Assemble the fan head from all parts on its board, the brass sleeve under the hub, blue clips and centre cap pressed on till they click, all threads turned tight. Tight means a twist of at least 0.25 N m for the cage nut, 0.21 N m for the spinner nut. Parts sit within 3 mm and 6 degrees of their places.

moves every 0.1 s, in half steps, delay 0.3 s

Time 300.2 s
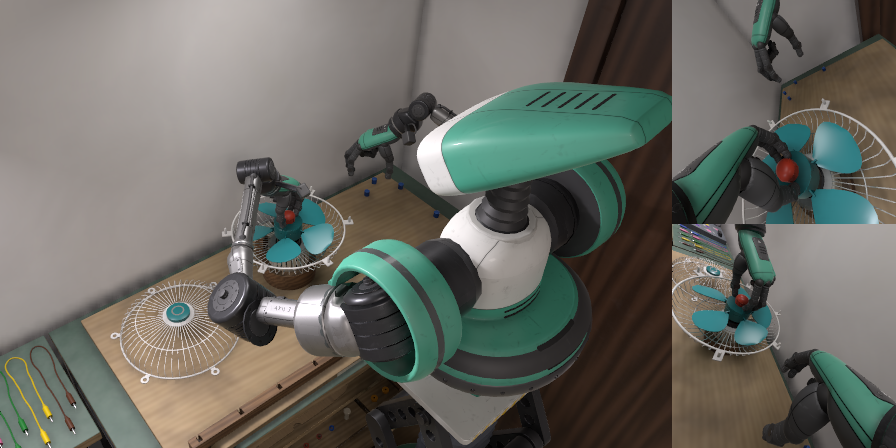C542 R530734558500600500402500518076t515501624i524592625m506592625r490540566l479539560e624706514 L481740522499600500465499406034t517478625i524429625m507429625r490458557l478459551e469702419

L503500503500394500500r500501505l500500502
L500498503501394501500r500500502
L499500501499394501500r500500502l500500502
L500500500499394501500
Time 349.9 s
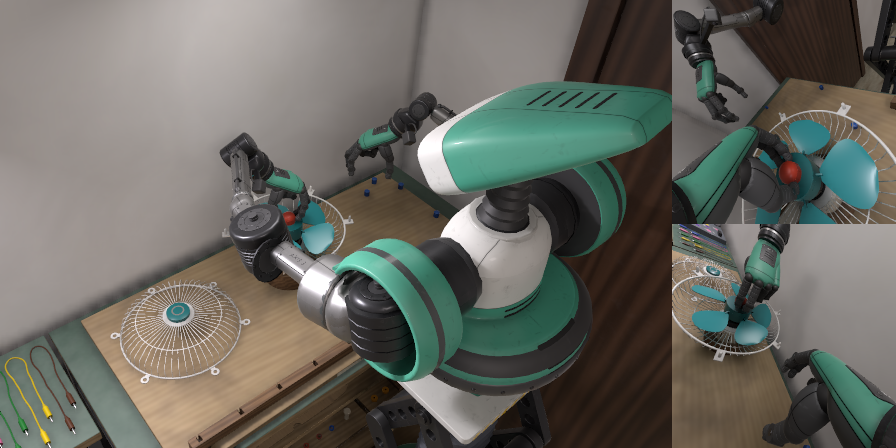C542 R530734558500600500402500518076t515501624i524592625m506592625r490540566l479539560e624706514 L482740523500600500407500464028t516477624i524434625m506434625r490459557l478459552e476682439

L500498497501412499500t500502500r500501504l500501503e458474443
L501498499501416499500t499499501m501499500
L501498499501418499500r500499504l500500502e483486475
L503500500501418499500r500500504e494512486
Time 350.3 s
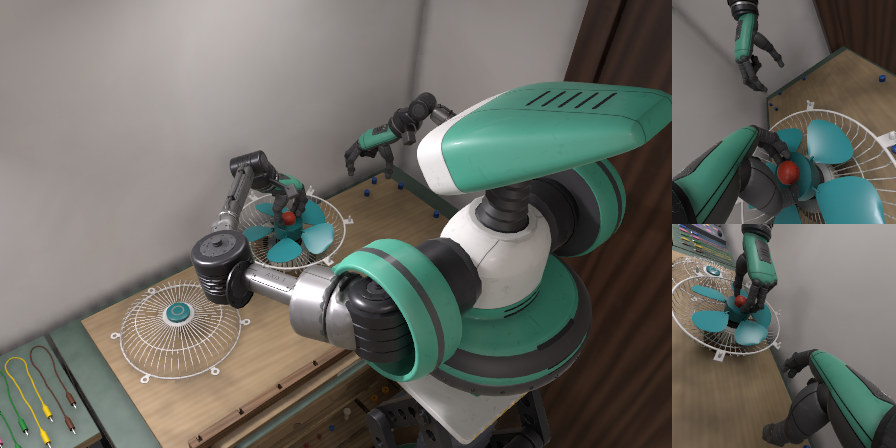C542 R530734558500600500402500518076t515501624i524592625m506592625r490540566l479539560e624706514 L482740523499600500444499417037t516480624i524428625m506429625r490459559l479460554e463682423

L500500500500414500500r500499503
L499500501499410501500r500500502l500500502
L499498501499404501500
L499498501500400500500
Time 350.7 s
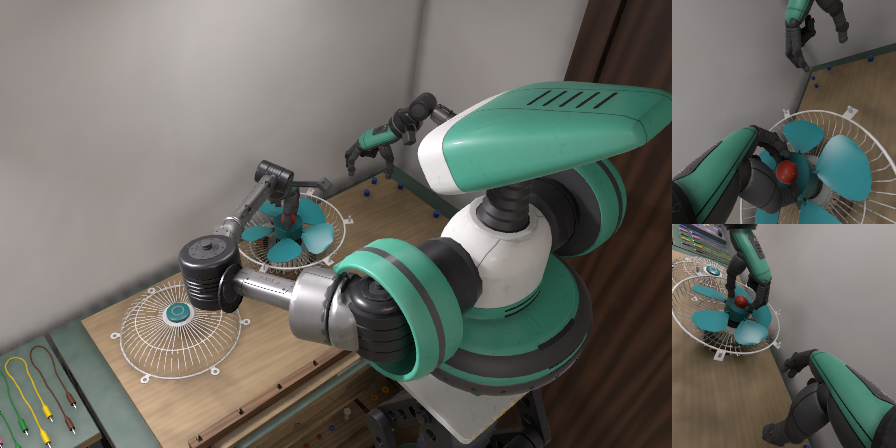C542 R530734558500600500402500518076t515501624i524592625m506592625r490540566l479539560e624706514 L482740523500600500501500400036t515479624i524428625m507428625r490460564l478460557e458679417

L496498501500398503500l501500501e542508559
L496498501499400501500
L499498501499414501500
L500500497499434501500
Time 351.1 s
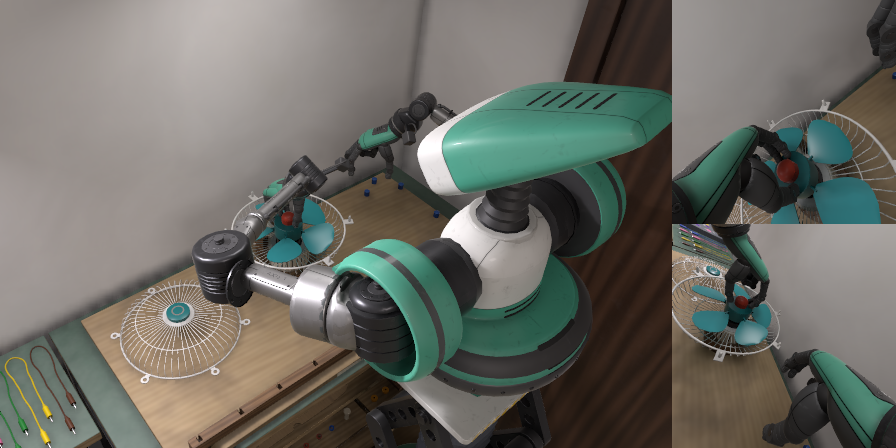C542 R530734558500600500402500518076t515501624i524592625m506592625r490540566l479539560e624706514 L482740523501600501565500424036t515479624i524428625m507428625r490459565l478460558e462682423

L500500497499462501500
L500500497499486501500
L499500499
hold
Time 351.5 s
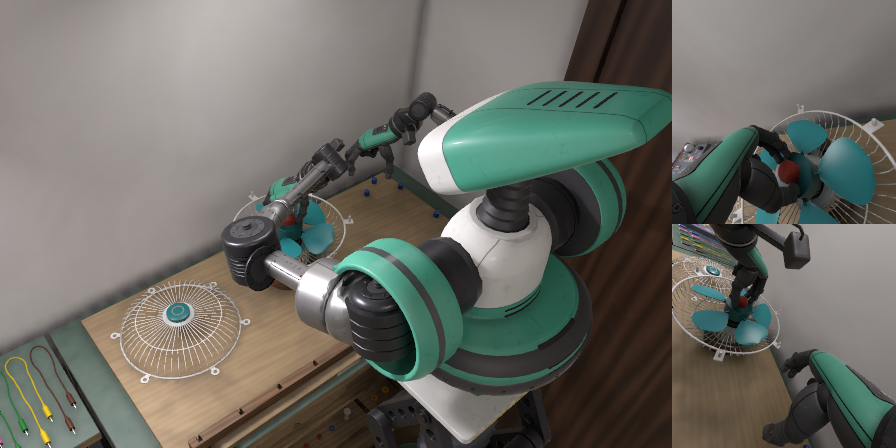C542 R530734558500600500402500518076t515501624i524592625m506592625r490540566l479539560e624706514 L481739523500600501596500471036t515479624i524428625m507428625r490459565l479460559e472684434

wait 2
Lt500495500i499505500m500504500
L500498500500506500500
L500500500499522499500t500495500m500504500e484490487
L500500500499540499500t499500500i500505500m500504500
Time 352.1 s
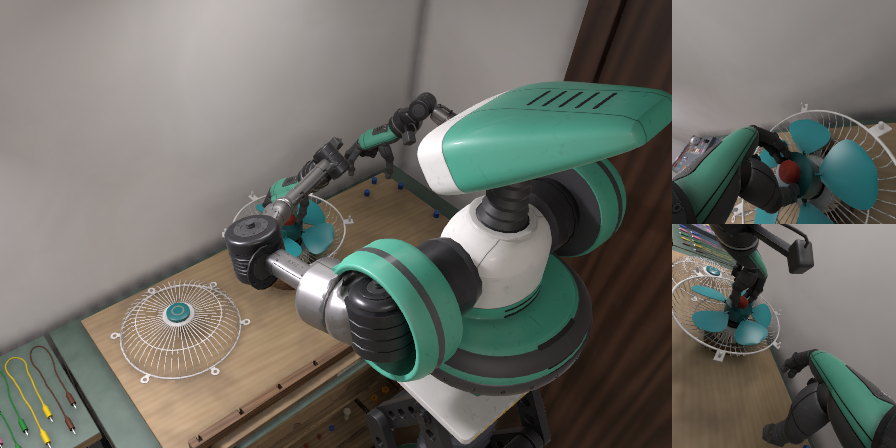C542 R530734558500600500402500518076t515501624i524592625m506592625r490540566l479539560e624706514 L481740523500600501596500473036t515479624i524428625m507428625r490459565l479460559e474684436

L501500499500566500500t500501500m500504500
L501502499500588500500t500493498i500502499m500502499
L503500497500598497500t502477494i499508498m499508497r500500498l500500499e451488436
L503500497500600497500t503465487i498515495m499514494r500500497l500500497
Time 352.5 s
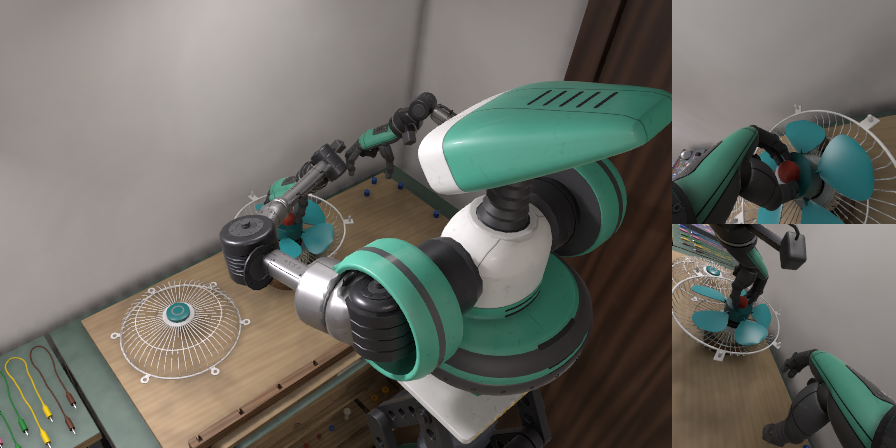C542 R530734558500600500402500518076t515501624i524592625m506592625r490540566l479539560e624706514 L481740523500600500591500459028t515475625i523433625m507432625r490459565l479460559e471683433

L504500499501600499500t504463484i497519493m499517492
L503500500501600499500t503464484i497521492m500519492r500500497e479482470
L501498501501592499500r500500497l501499498
L501498501501584499500l501499498
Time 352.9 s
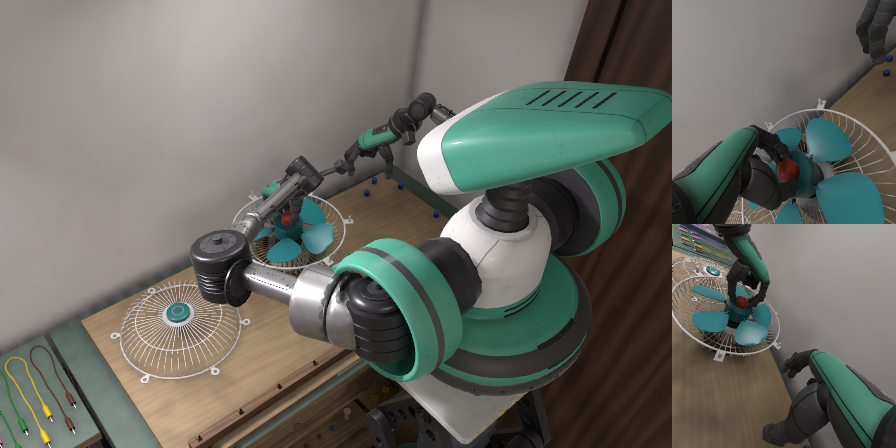C542 R530734558500600500402500518076t515501624i524592625m506592625r490540566l479539560e624706514 L481740523500600499544499410023t516472624i524433625m506434625r490459564l479460558e461681421

L504498501500582500500r500500497l500499498
L504498501500584500500
L504500501500586500500i497520493r499499497l500500498
L504500501500594500500
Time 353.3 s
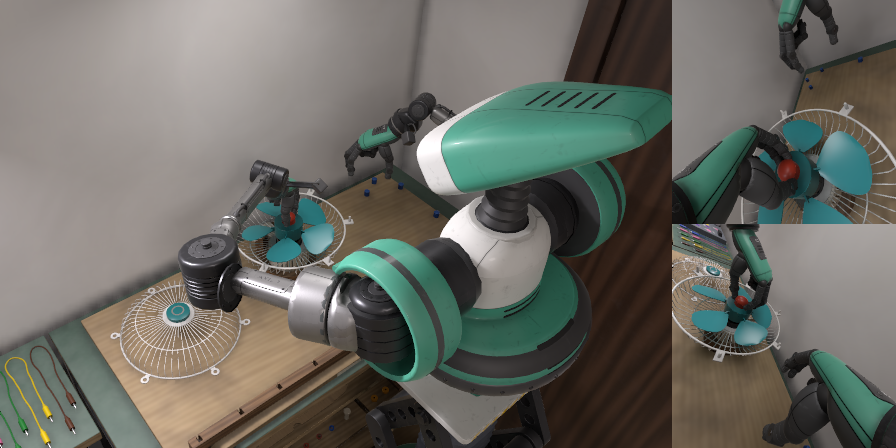C542 R530734558500600500402500518076t515501624i524592625m506592625r490540566l479539560e624706514 L481740523500600500478500402022t516472624i524434625m506434625r490459561l479460555e459679417

L506500500500596500500t499463484l500499498
L506500500500582500500
L506498497500562500500t494463483m499515493r500499499
L504498496497536500500t491463483l500500499
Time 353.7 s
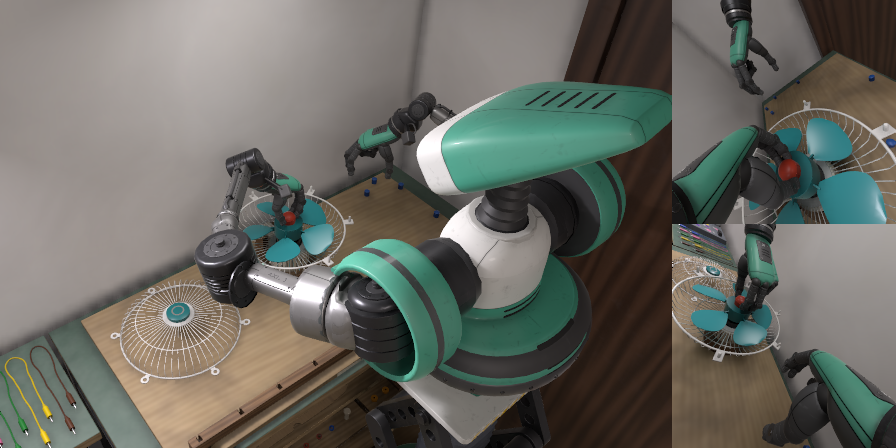C542 R530734558500600500402500518076t515501624i524592625m506592625r490540566l479539560e624706514 L481740523499600500425499434022t521472624i523434625m506436624r490459558l479459553e466684427

L504498496
L501498499501496501500t489463483r500499499
hold
Lt488463483m501513494
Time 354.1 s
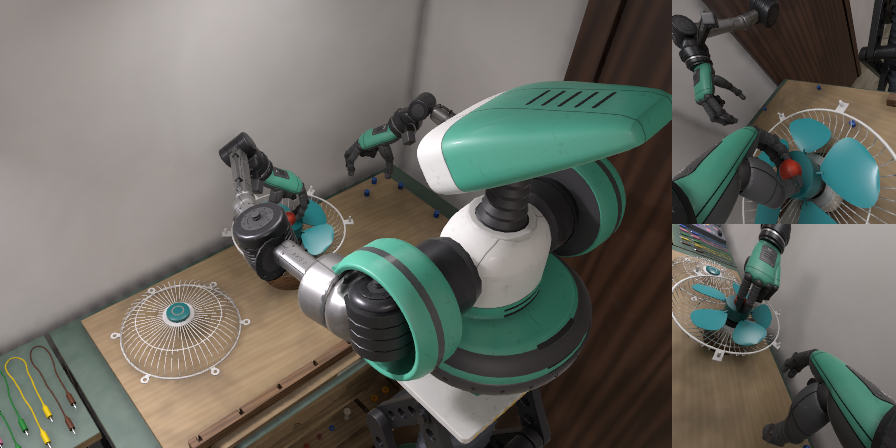C542 R530734558500600500402500518076t515501624i524592625m506592625r490540566l479539560e624706514 L482740523500600500404500473021t525472624i523434625m505438624r490458557l478458551e479682441

hold
Lt487463483
L501498499500502500500t492477492i499513496m501509496
Lt498496499i500502499m500502499
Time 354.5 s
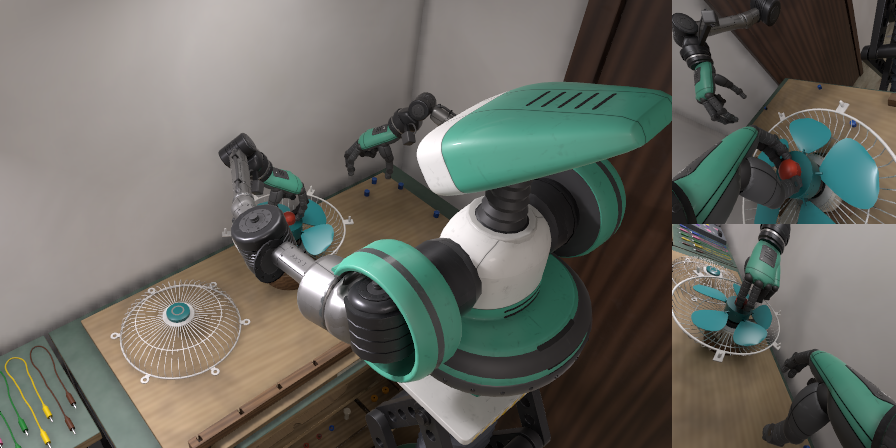C542 R530734558500600500402500518076t515501624i524592625m506592625r490540566l479539560e624706514 L481740523500600501405500470021t523472624i523434625m505437624r490457556l478458551e477682439

Lt501500500i500499500m500499500
Lt500501500i500499500m499498500
L501498499t499501500i500498500m500498500
Lt499501500i500497500m500497500
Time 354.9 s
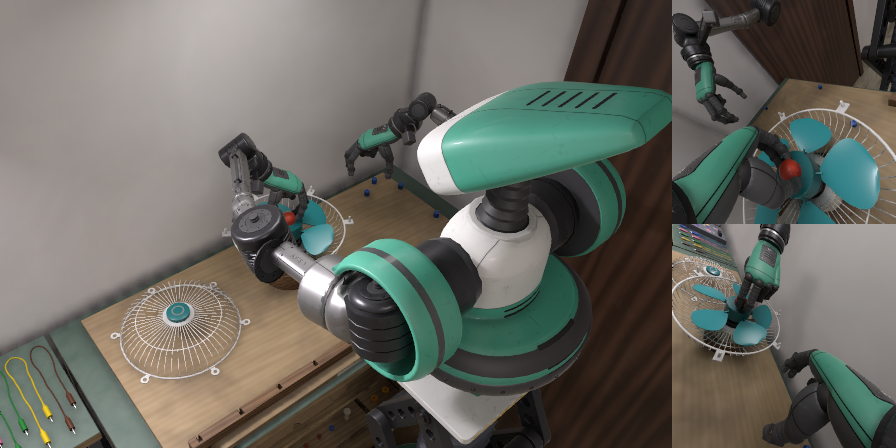C542 R530734558500600500402500518076t515501624i524592625m506592625r490540566l479539560e624706514 L481740523500600501405501470023t523473624i523433625m505437624r490457556l478458551e477682439

Lt496507500i500493500m500493500r500501502l500501502
Lt493513499i500488500m501487500r500501504l500501503
Lt492516499i500486500m501484500r500503505l501503504
Lt495510500i500491500m501488501r500501506l501501505
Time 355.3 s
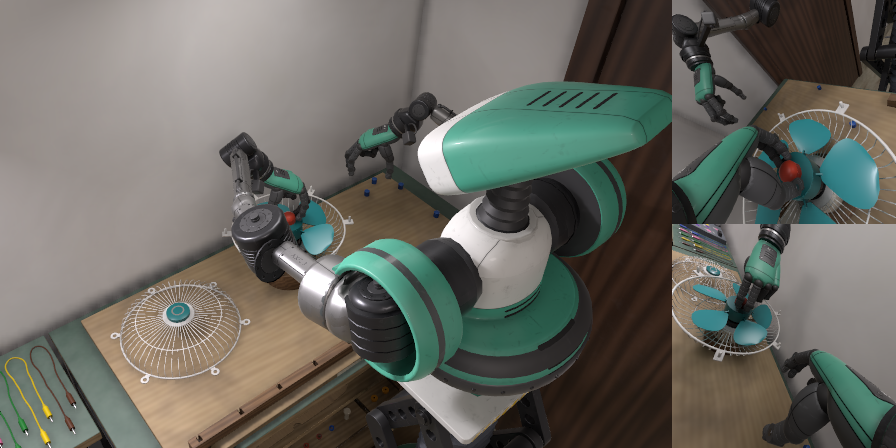C542 R530734558500600500402500518076t515501624i524592625m506592625r490540566l479539560e624706514 L482740523500600501404500471028t524476625i523431625m505434625r490457556l478458551e477682439

Lt497504500
Lr500500504l501500503
Lt499499500l500500502
Lr500500502l500500502
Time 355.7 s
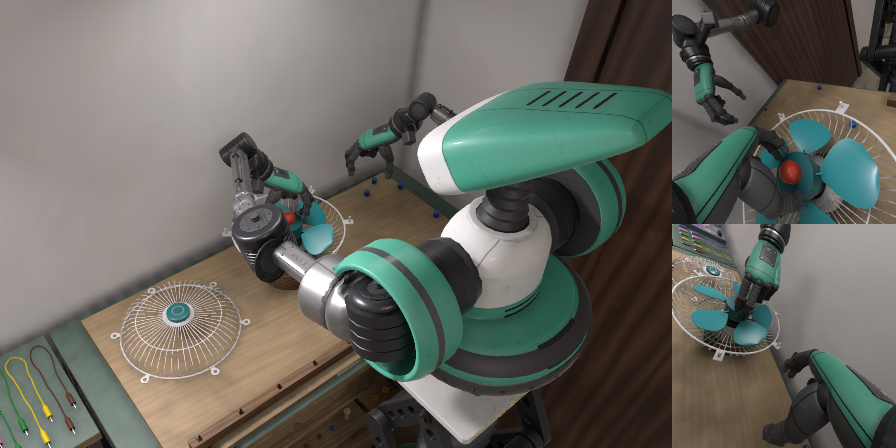C542 R530734558500600500402500518076t515501624i524592625m506592625r490540566l479539560e624706514 L482740523500600501404500471058t517490624i523417625m506418625r490460561l478461555e477682439

L500498500
Lr500500501
L500490500
L500474500
L492462494500494500500
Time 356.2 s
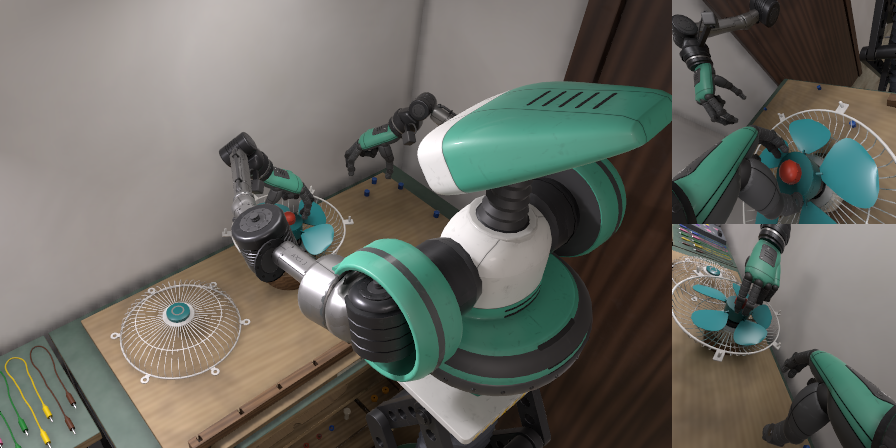C542 R530734558500600500402500518076t515501624i524592625m506592625r490540566l479539560e624706514 L482740523500600501404500471059t515490624i523416625m506417626r490459566l478461559e477682439

L475462477500484500500
L456468462500474500500
L446478452499470499500
L442486448500466497500e442498422
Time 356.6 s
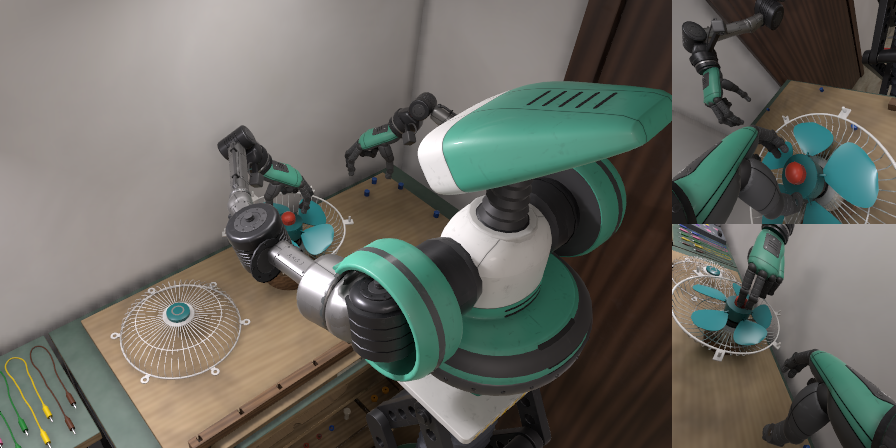C542 R530734558500600500402500518076t515501624i524592625m506592625r490540566l479539560e624706514 L481734523500600501405500468059t515490624i523416625m506417626r490460566l478461559e475681438

L441492449500466500500
L441494449500466500500
L442496450499466499500
L442500450499466499500
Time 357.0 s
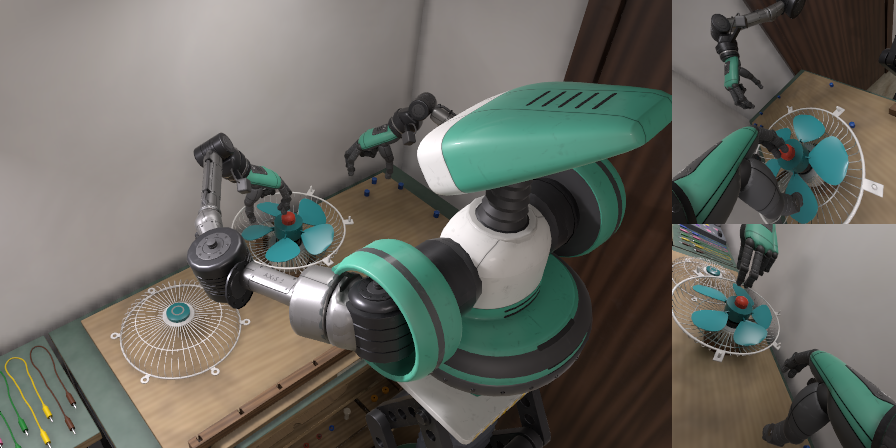C542 R530734558500600500402500518076t515501624i524592625m506592625r490540566l479539560e624706514 L469730512500600501415500447059t515490624i523416625m506417626r490460566l478461559e462681422

L442504450500466500500
L443512452500466500500
L448520453500466500500e486496438
L451526456500466500500
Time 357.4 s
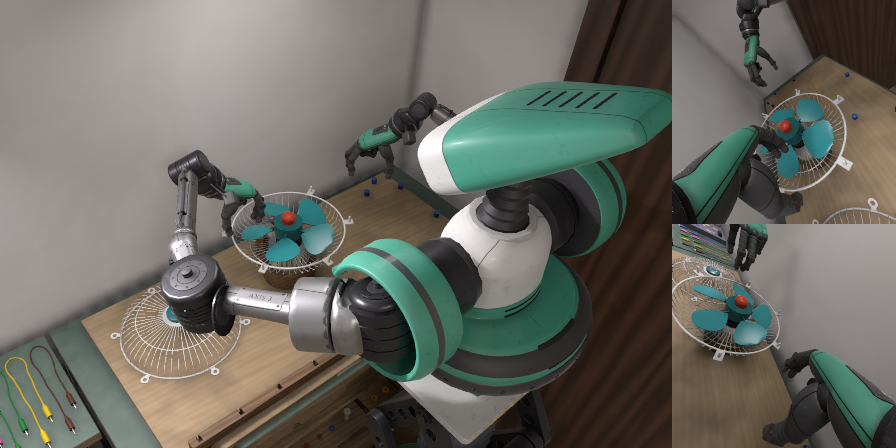C542 R530734558500600500402500518076t515501624i524592625m506592625r490540566l479539560e624706514 L456729502500600500431500427059t515490624i523416625m506417626r490460566l478461559e455681406

L453532459500466500500
L453540462500466500500
L455548463500466500500
L459554465500466500500
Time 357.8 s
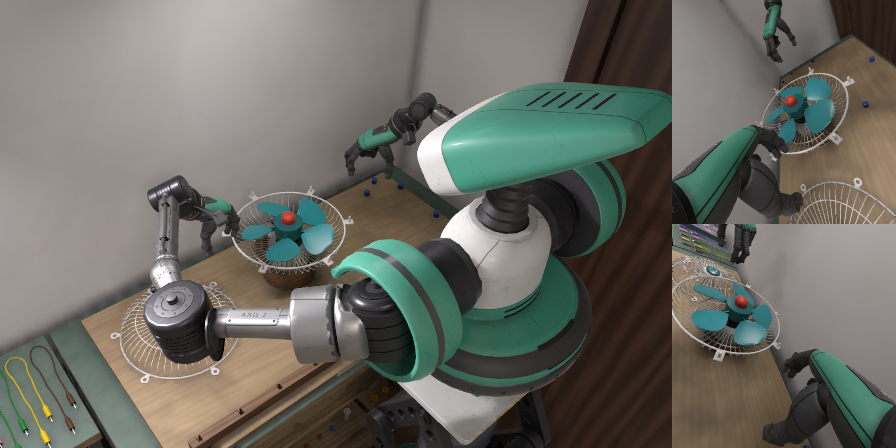C542 R530734558500600500402500518076t515501624i524592625m506592625r490540566l479539560e624706514 L445734492500600501452500412059t515490624i523416625m506417626r490460566l478461559e451681393

L462556465500466500500
L462558465499466501500
L460558466499466501500
L460558466500466500500
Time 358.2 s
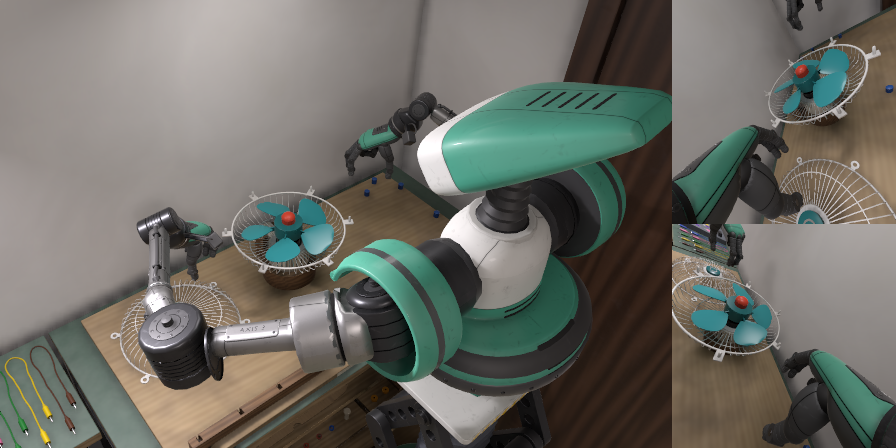C542 R530734558500600500402500518076t515501624i524592625m506592625r490540566l479539560e624706514 L435745485500600501476501403059t515490624i523416625m506417626r490460566l478461559e451683383

L462554467500466500500e503504483
L467548470500470500500e501502490
L476536479500478500500
L484524487501486501500
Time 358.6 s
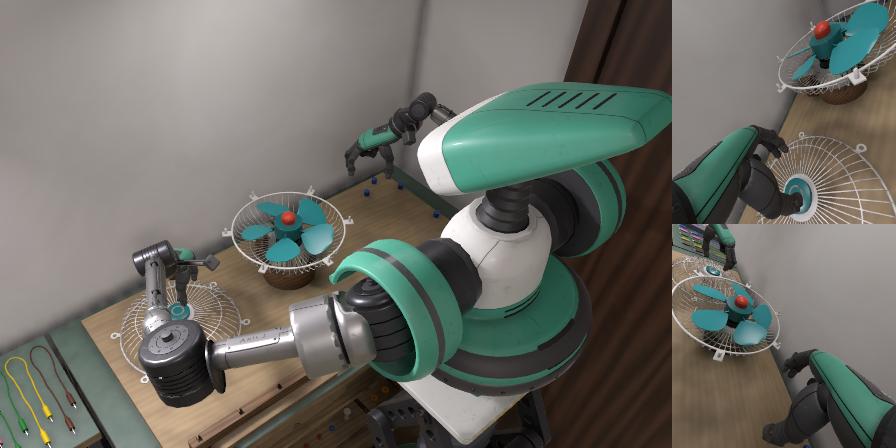C542 R530734558500600500402500518076t515501624i524592625m506592625r490540566l479539560e624706514 L427757477501600500502500400059t515490624i523416625m506417626r490460566l478461559e452685378

hold
L499502499
hold
hold
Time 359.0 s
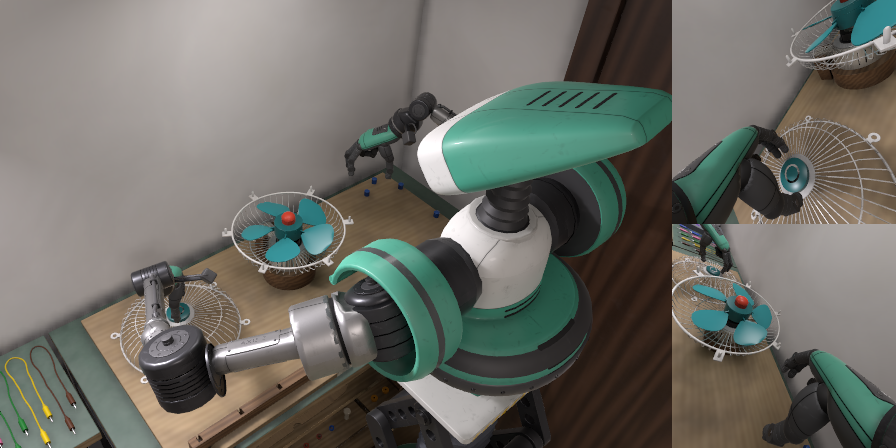C542 R530734558500600500402500518076t515501624i524592625m506592625r490540566l479539560e624706514 L422764474500600501516500401059t515490624i523416625m506417626r490460566l478461559e453686376

L500500500
L501504501
L501508501
L501510501
L500508500
L500508500
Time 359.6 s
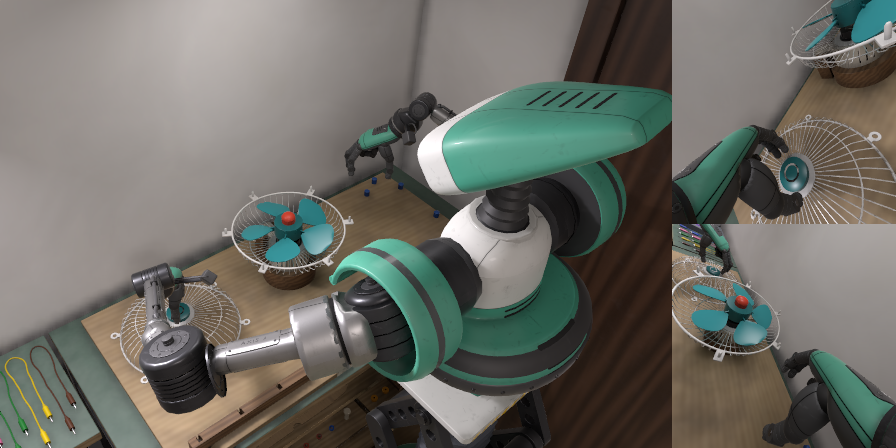C542 R530734558500600500402500518076t515501624i524592625m506592625r490540566l479539560e624706514 L422765474500600501516501401059t515490624i523416625m506417626r490460566l478461559e453686376

L499510499
L501510499
L501510499
L500510500
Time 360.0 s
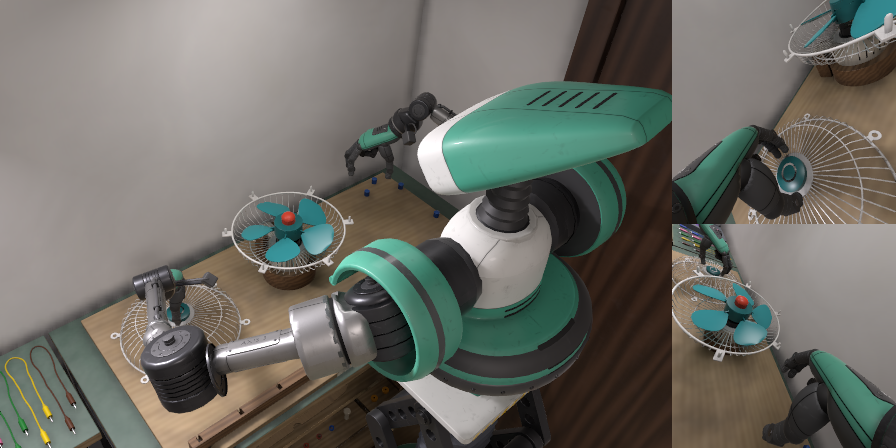C542 R530734558500600500402500518076t515501624i524592625m506592625r490540566l479539560e624706514 L422767474500600501516501401059t515490624i523416625m506417626r490460566l478461559e453687377

L500508500
L500500500m501499500
hold
L500498500
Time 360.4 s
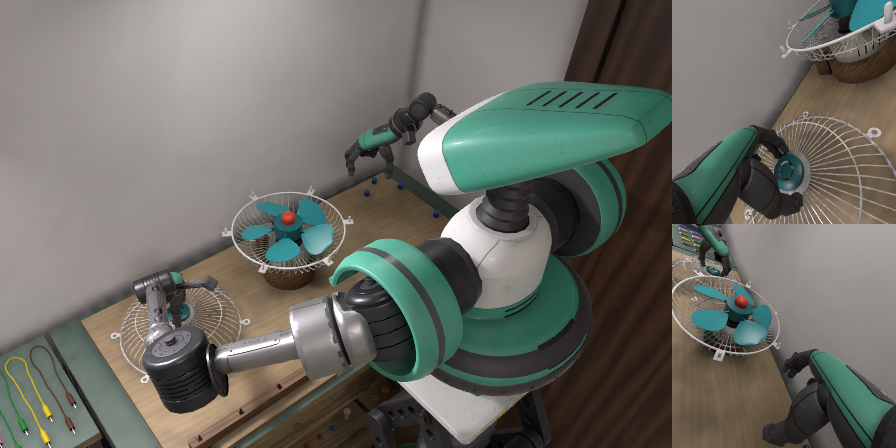C542 R530734558500600500402500518076t515501624i524592625m506592625r490540566l479539560e624706514 L422769474500600501516501401058t515490624i523416625m506417625r490460566l478461559e453688377

Lm500499500
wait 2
Lt500497500i500502500m500502500
Lt500494500i500505500m500505500
hold
Lt500495500i500505500m500505500
Lt500496500i500505500m500505500
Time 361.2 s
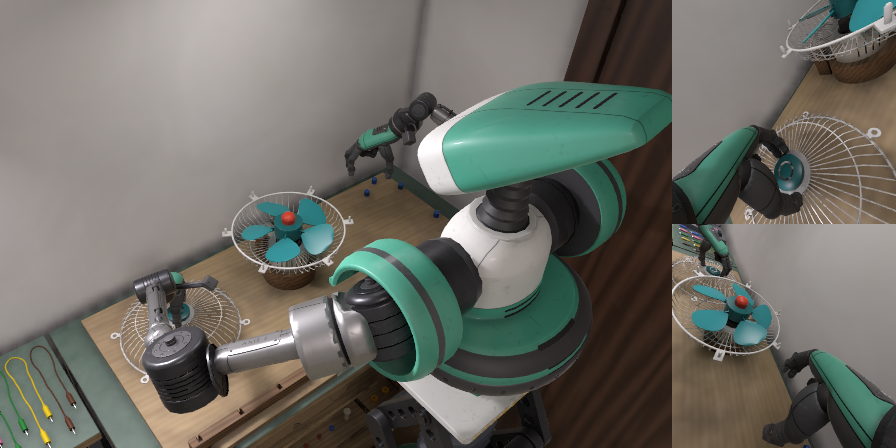C542 R530734558500600500402500518076t515501624i524592625m506592625r490540566l479539560e624706514 L422769474500600501516501401057t515489624i523417625m506417625r490460566l478461559e454688377

L500500500t500501500i500501500m500501500
L500502500t500497500i500501500m500502500
L501504499t500492499i500503500m500503499r500500497l501500498
Lt500490499
Lt500490499i500505499m500505499r500500497l501500497
L500504500t501490499r500500497
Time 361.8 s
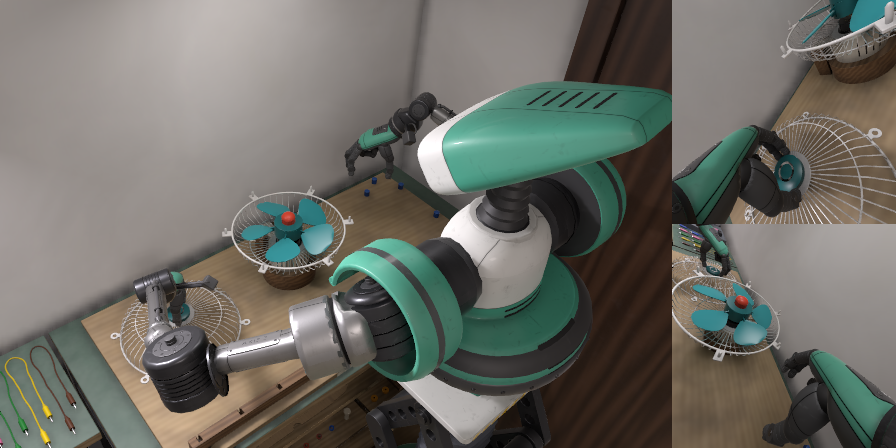C542 R530734558500600500402500518076t515501624i524592625m506592625r490540566l479539560e624706514 L422769474500600501516501401048t515485624i523422625m506422625r490460566l478461559e453688378

Lm500506499r500500497l501500498
Lm500505499r500500497l500500498
Lr500500497l500500498
hold
Lr500499497l500499498
hold
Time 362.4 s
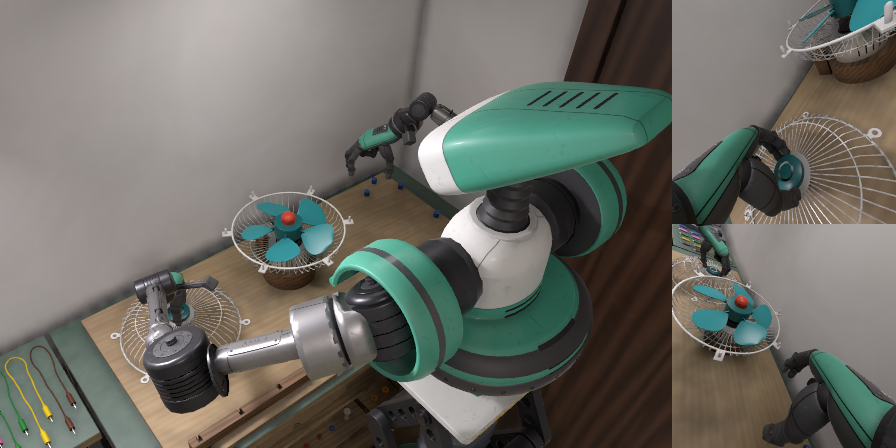C542 R530734558500600500402500518076t515501624i524592625m506592625r490540566l479539560e624706514 L422769474500600501516501401046t515484624i524423625m506422625r490460560l479460555e454688378

hold
L500488500r499499499l500499498
L500474500
L500456500
L500440500i499504500r500499499
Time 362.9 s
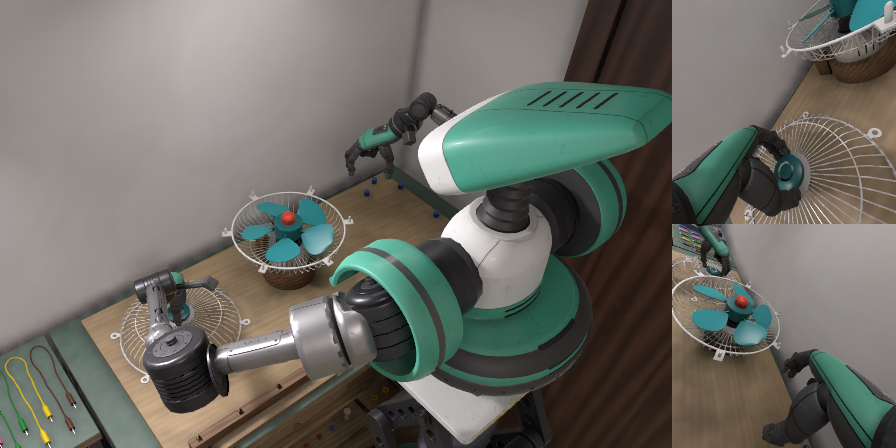C542 R530734558500600500402500518076t515501624i524592625m506592625r490540566l479539560e624706514 L422769474500600501516501401046t515484624i524423625m506422625r490459557l479460552e454688378

L500424500
L501416501
L501414501
L500412500
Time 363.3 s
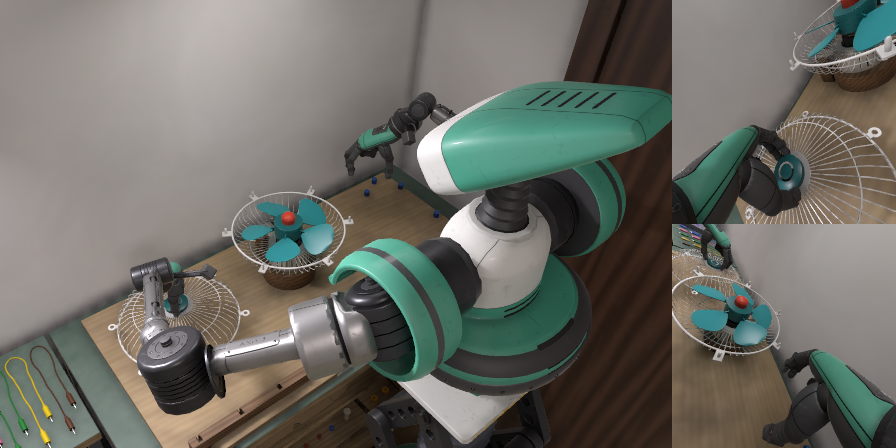C542 R530734558500600500402500518076t515501624i524592625m506592625r490540566l479539560e624706514 L422759474500600501516501401046t515484624i524423625m506422625r490458556l478459551e453685375

L500412500
L501412501499498499500e496470493
L507414507e496470499
L513416513
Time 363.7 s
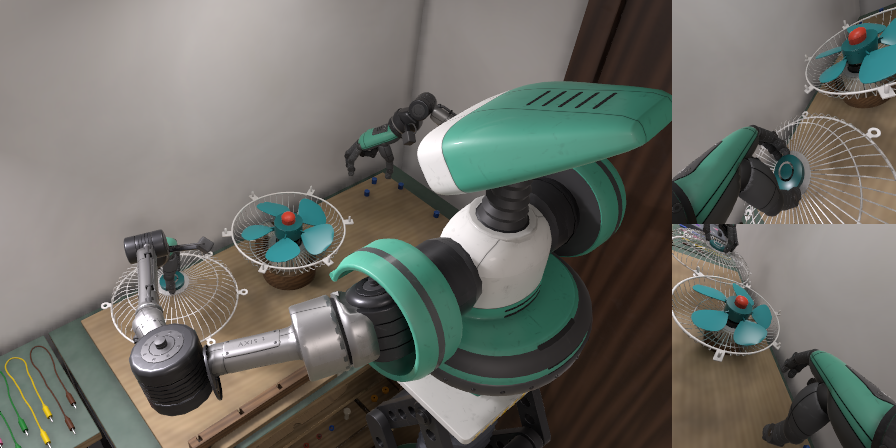C542 R530734558500600500402500518076t515501624i524592625m506592625r490540566l479539560e624706514 L422741474500600501516501401046t515484624i523423625m506422625r490458556l478459551e452679371

L525426523500500500500
L542438534
L555456544
L562476551
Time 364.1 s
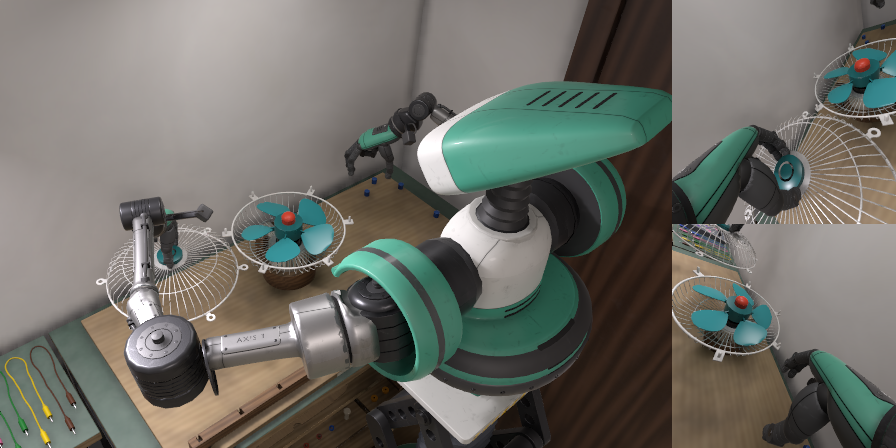C542 R530734558500600500402500518076t515501624i524592625m506592625r490540566l479539560e624706514 L424723476500600500517500401046t515484624i523423625m506422625r490458556l478459551e451674370

L566490555
L566496555
L568498554e497496548
L568500554500498500500
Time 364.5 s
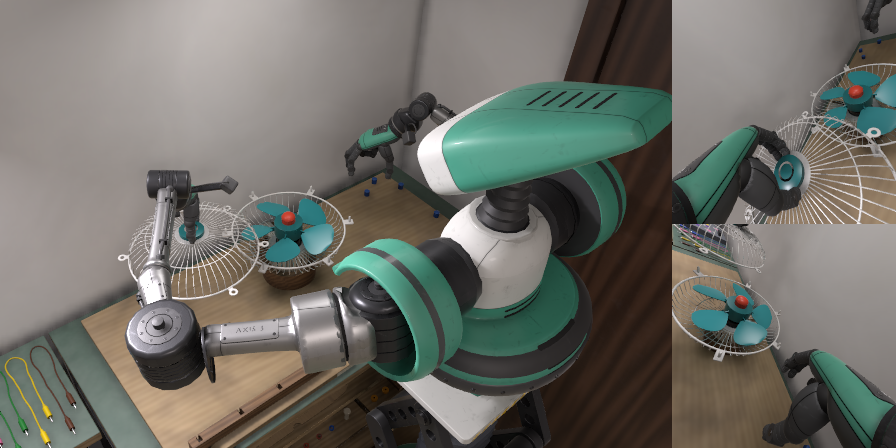C542 R530734558500600500402500518076t515501624i524592625m506592625r490540566l479539560e624706514 L436715485500600500517500401046t515484624i523423625m506422625r490458556l478459551e450672376

L568498554
L566498555
L566500555
L568502554
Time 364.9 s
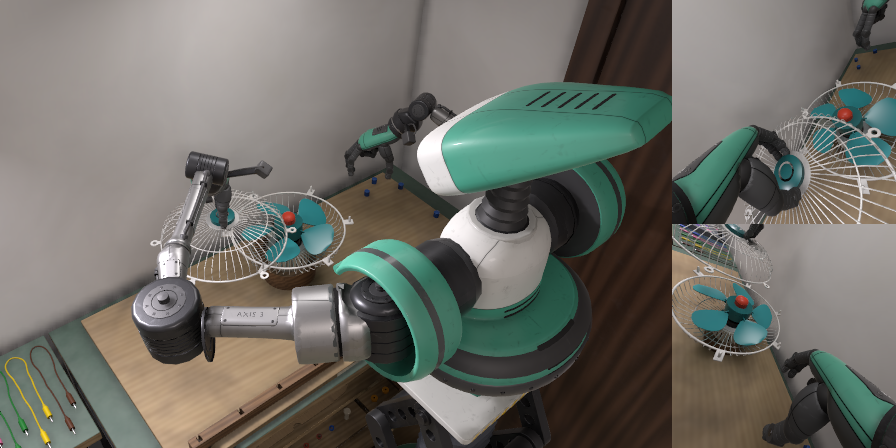C542 R530734558500600500402500518076t515501624i524592625m506592625r490540566l479539560e624706514 L450715497500600500518500402046t516484624i523423625m506422625r490458556l478459551e450672386

L568502554
L565504554e517500562
L565510554e521502564
L562516551e523504559
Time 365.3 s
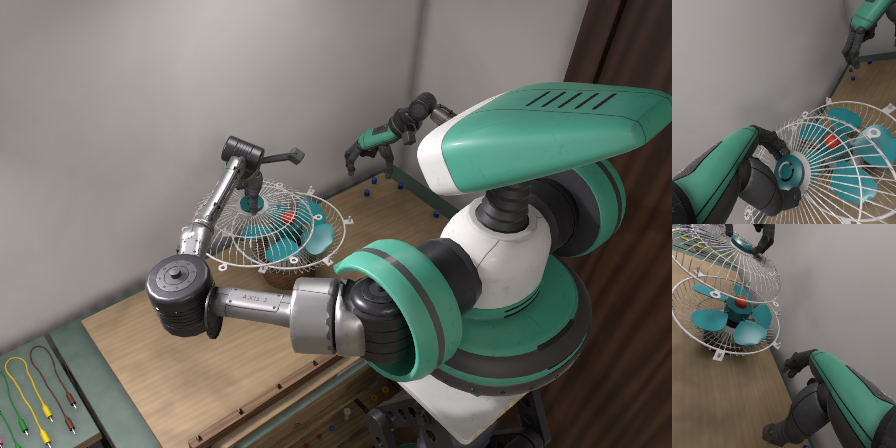C542 R530734558500600500402500518076t515501624i524592625m506592625r490540566l479539560e624706514 L465716509500600500518500402046t516484624i523423625m506422625r490458556l478459551e451674399

L552530538e520508545
L535536527e517516531
L517536514e511520517
L506530503e504514504
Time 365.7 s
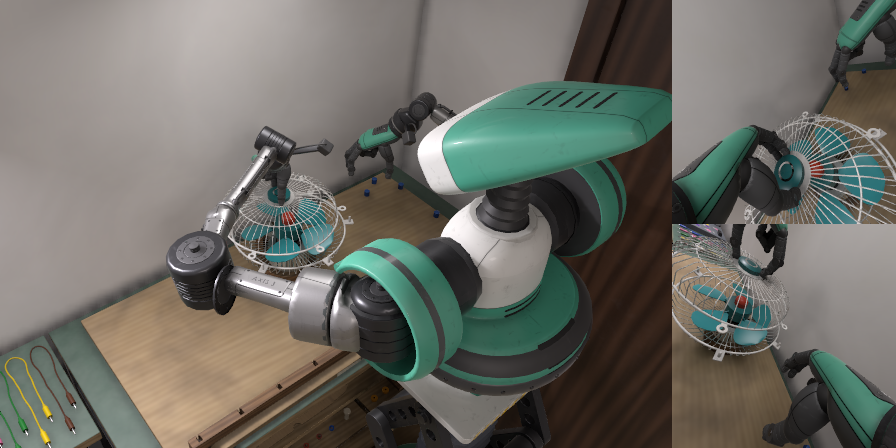C542 R530734558500600500402500518076t515501624i524592625m506592625r490540566l479539560e624706514 L478719520500600500518500402046t516484624i523423625m506422625r490458556l478459551e456674413

L500516497
hold
hold
hold
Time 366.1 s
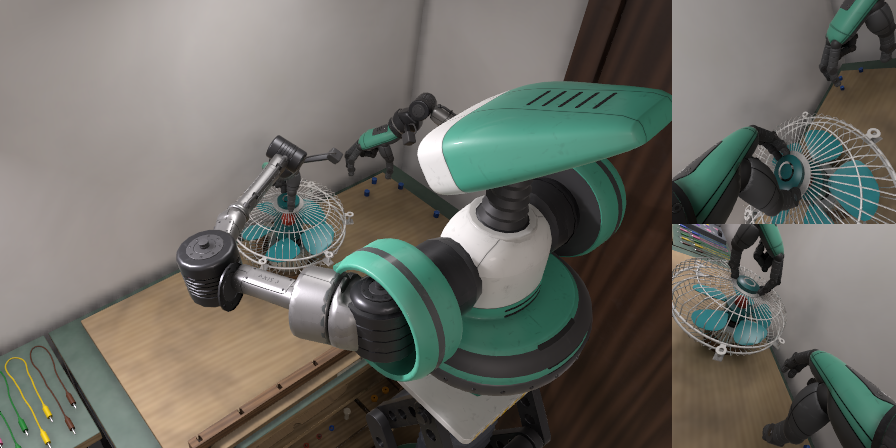C542 R530734558500600500402500518076t515501624i524592625m506592625r490540566l479539560e624706514 L482726523500600500518500402046t516484624i523423625m506422625r490458556l478459551e458678417

hold
L500502503
L500504503499500499500
L501506501
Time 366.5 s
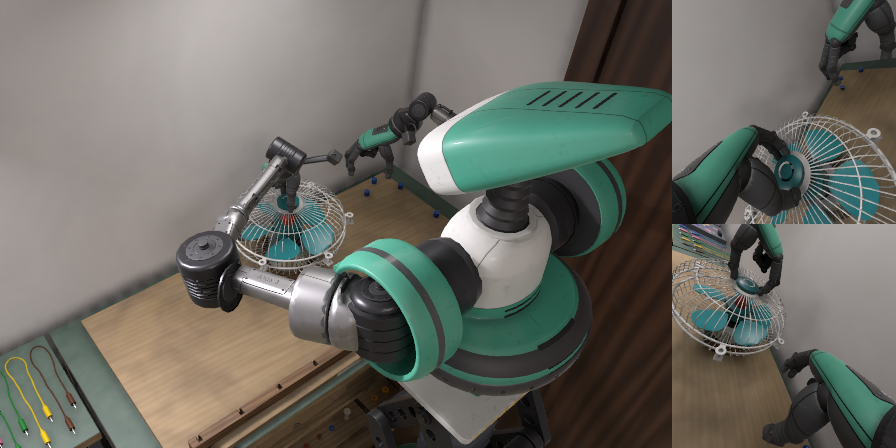C542 R530734558500600500402500518076t515501624i524592625m506592625r490540566l479539560e624706514 L482726522500600500518500402046t516484624i523423625m506422625r490458556l478459551e458678417

L500508500
L500512500
L500512500
L500514500
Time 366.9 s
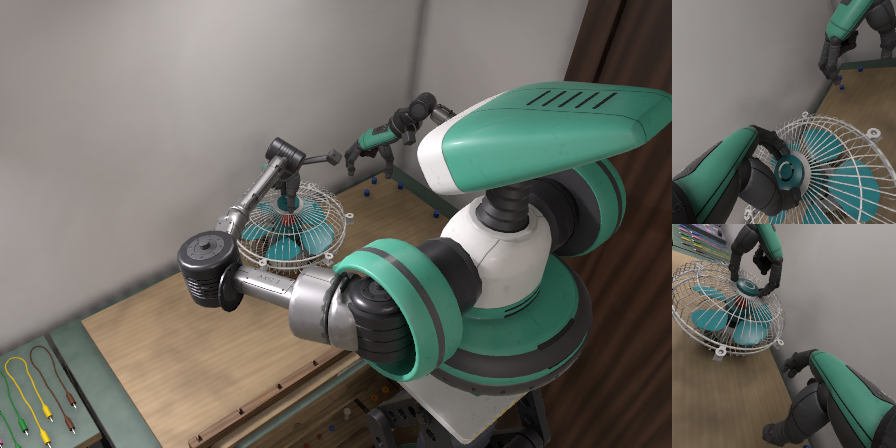C542 R530734558500600500402500518076t515501624i524592625m506592625r490540566l479539560e624706514 L482727523501600499518499402046t516484624i523423625m506422625r490458556l478459551e459678418

L501514499
L501508499
hold
hold
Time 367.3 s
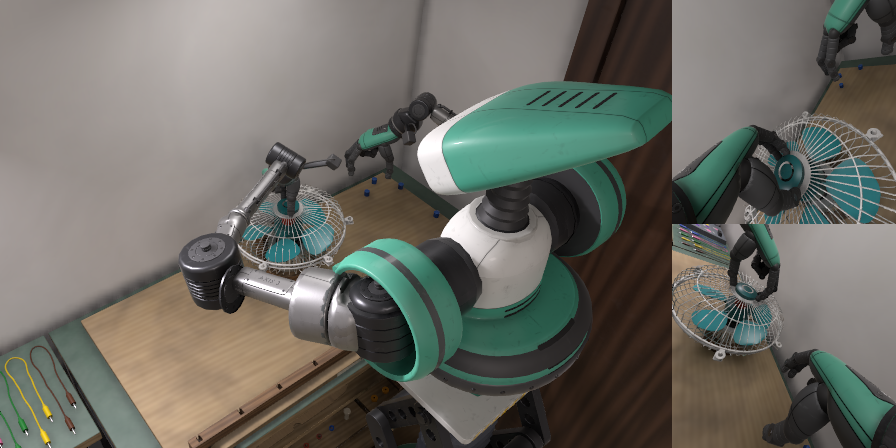C542 R530734558500600500402500518076t515501624i524592625m506592625r490540566l479539560e624706514 L482731523501600499518499402046t516484624i523423625m506422625r490458556l478459551e459680418

R496500479500506500500t500506500i500494500m500494500 Lt500495500i500502500m500502500
R492500458500510500500t500512500i500488500m500489500 Lt500501500i500501500m500501500
R489500432500516500500t500512500i500487500m500488500 Li500499500m500499500
R489498415500522500500t500511500i500488500m500488500 Lt500501500i500498500m500498500
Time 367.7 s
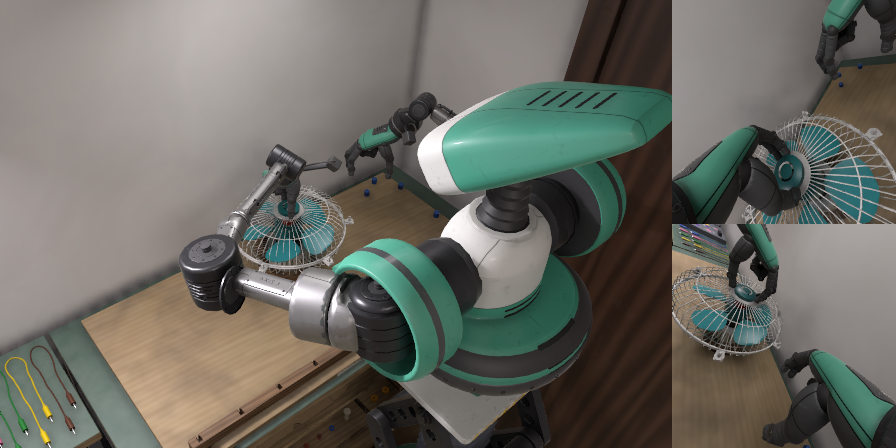C542 R530734558500600500402500519076t515501624i524592625m506592625r490540566l479539560e624706514 L482731523501600499518499402046t516484624i523423625m506422625r490458556l478459551e459680417

R492498404500524500500t500511500i500488500m500488500 Lt500502500i500497500m500497500
R496500400500526500500t500510500i500489500m500489500 L499494499t500503500i500497500m500497500
R497502398499526499500t500509500i500495500m500495500 L497480497t500505500i500495500m500496500r500500503l500500502
R499500400499526499500t500503500i499497500m500497500 L490468490500504500500r500501504l500501503
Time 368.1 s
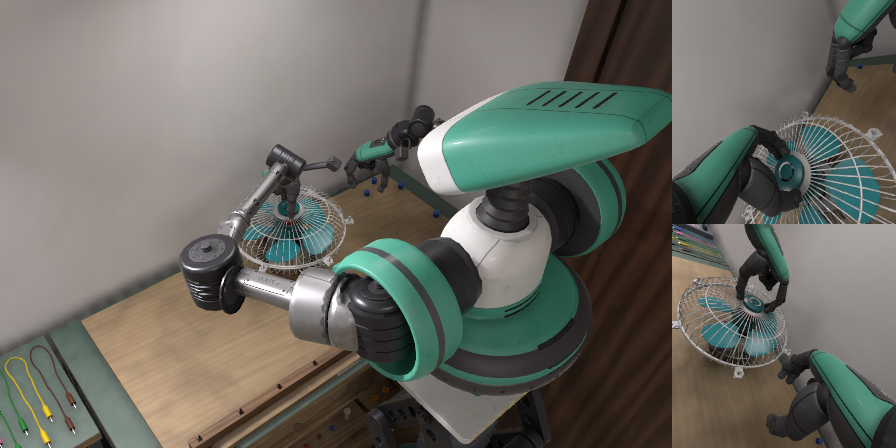C542 R528734542500600500405500532048t515515624i524577625m506578625r490540566l479539560e627708511 L482731523501600499518499402050t515486625i524421626m507420625r490458556l478459551e459680418

R500500401499526499500t500503500 L466476466500512500500r500503504l501502506
R500500401500524500500t501503499i499497499m500497499 L439490442500520500500r500501505l500501504
R500500398500524500500t500501500i500499500m500499500 L425498428500526500500
R497500398499526499500t500501500 L422498425501526499500r500500504l500500502e475492418
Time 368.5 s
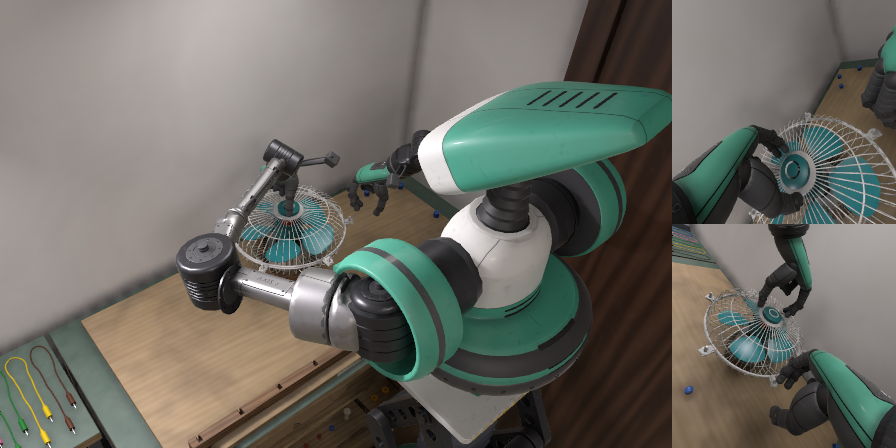C542 R527734521500600501413500549031t515524624i524569625m506570625r490540566l479539560e629713507 L480727521500600499516499401059t515490625i524416626m507416625r490458559l478459553e458679416

R500506401499526499500 L424498426501526499500r500500502e482492422
R501514405499528499500 L424500429500526500500r500500502e487492428
R500532415499530499500 L425504428500528500500r500500502l501500502
R500556429499532499500 L425508428500528500500
